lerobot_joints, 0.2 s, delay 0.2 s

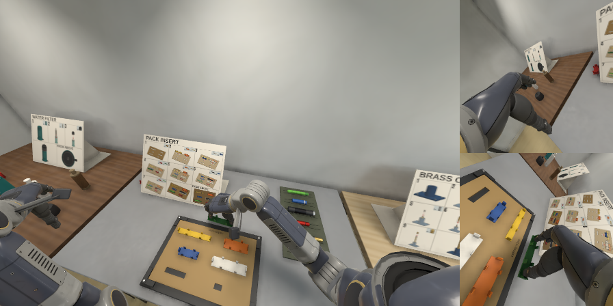R joints 40 31 -66 111 36 -82 -18, 440 -58 85, 12 -7 -99, 55 84 1, 78, tips 16 5 126, 21 91 128, 4 105 126, -13 107 121, -28 104 103. L joints 20 35 13 118 -1 -94 -8, 484 426 254, 33 18 -93, -82 -43 -37, 96, tips 15 12 123, 21 -106 124, 4 -106 125, -13 -107 122, -28 -104 102. Torso joints 627. Base. Head -13 37. Camera 118 -19 643, 78 -18 -60, -22 -98 0
{"right_j1.pos": 39.7, "right_j2.pos": 30.8, "right_j3.pos": -65.7, "right_j4.pos": 111.1, "right_j5.pos": 36.5, "right_j6.pos": -82.5, "right_j7.pos": -18.2, "right_grip.pos": 82, "right_thumb_x.pos": 16.0, "right_thumb_y.pos": 4.6, "right_thumb_z.pos": 126.3, "right_index_x.pos": 20.5, "right_index_y.pos": 90.9, "right_index_z.pos": 128.1, "right_middle_x.pos": 4.0, "right_middle_y.pos": 105.3, "right_middle_z.pos": 125.8, "right_ring_x.pos": -12.6, "right_ring_y.pos": 106.7, "right_ring_z.pos": 121.4, "right_little_x.pos": -28.2, "right_little_y.pos": 103.9, "right_little_z.pos": 102.5, "left_j1.pos": 20.0, "left_j2.pos": 35.3, "left_j3.pos": 13.4, "left_j4.pos": 118.1, "left_j5.pos": -1.5, "left_j6.pos": -93.7, "left_j7.pos": -8.4, "left_grip.pos": 100, "left_thumb_x.pos": 15.0, "left_thumb_y.pos": 12.0, "left_thumb_z.pos": 123.1, "left_index_x.pos": 21.1, "left_index_y.pos": -105.7, "left_index_z.pos": 124.2, "left_middle_x.pos": 4.0, "left_middle_y.pos": -106.2, "left_middle_z.pos": 125.3, "left_ring_x.pos": -12.6, "left_ring_y.pos": -106.9, "left_ring_z.pos": 121.5, "left_little_x.pos": -28.2, "left_little_y.pos": -104.4, "left_little_z.pos": 102.2, "t1.pos": 627.2, "forward.pos": 0.0, "left.pos": 0.0, "turn_left.pos": 0.0, "pan.pos": -12.6, "tilt.pos": 36.8}

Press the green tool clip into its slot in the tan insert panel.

{"right_j1.pos": 24.9, "right_j2.pos": 28.6, "right_j3.pos": -69.3, "right_j4.pos": 114.7, "right_j5.pos": 24.6, "right_j6.pos": -83.7, "right_j7.pos": -2.8, "right_grip.pos": 100, "right_thumb_x.pos": 15.1, "right_thumb_y.pos": -10.8, "right_thumb_z.pos": 124.1, "right_index_x.pos": 21.4, "right_index_y.pos": 104.0, "right_index_z.pos": 124.9, "right_middle_x.pos": 4.1, "right_middle_y.pos": 105.5, "right_middle_z.pos": 125.8, "right_ring_x.pos": -12.5, "right_ring_y.pos": 106.0, "right_ring_z.pos": 121.1, "right_little_x.pos": -28.2, "right_little_y.pos": 103.9, "right_little_z.pos": 102.7, "left_j1.pos": 20.0, "left_j2.pos": 35.3, "left_j3.pos": 13.4, "left_j4.pos": 118.0, "left_j5.pos": -1.5, "left_j6.pos": -93.7, "left_j7.pos": -8.4, "left_grip.pos": 100, "left_thumb_x.pos": 15.0, "left_thumb_y.pos": 12.0, "left_thumb_z.pos": 123.1, "left_index_x.pos": 21.1, "left_index_y.pos": -105.7, "left_index_z.pos": 124.2, "left_middle_x.pos": 4.0, "left_middle_y.pos": -106.2, "left_middle_z.pos": 125.3, "left_ring_x.pos": -12.6, "left_ring_y.pos": -106.9, "left_ring_z.pos": 121.5, "left_little_x.pos": -28.2, "left_little_y.pos": -104.4, "left_little_z.pos": 102.2, "t1.pos": 627.2, "forward.pos": 0.0, "left.pos": 0.0, "turn_left.pos": 0.0, "pan.pos": -12.6, "tilt.pos": 36.8}
